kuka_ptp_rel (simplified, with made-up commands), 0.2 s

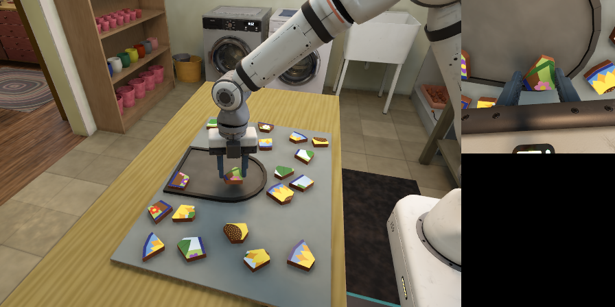R joints 5 29 105 2 46 64, 575 -18 67, 0 1 -100, -94 -34 0, 47. Torso joints 492. Camera 423 511 539, 23 -77 -60, -96 -28 -1

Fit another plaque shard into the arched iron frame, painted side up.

PTP_REL {A1 0.54, A2 6.28, A3 -11.04, A4 -0.11, A5 5.17, A6 12.28}
GRIP(42.1)
